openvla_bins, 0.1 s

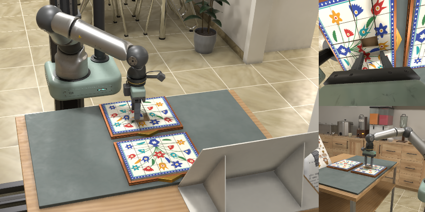R -86 20 1836, -5 84 54, 20 53 -82, 48. Base. Camera 1069, 5 -84 -54

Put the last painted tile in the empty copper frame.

132 129 129 128 125 126 88 128 128 128
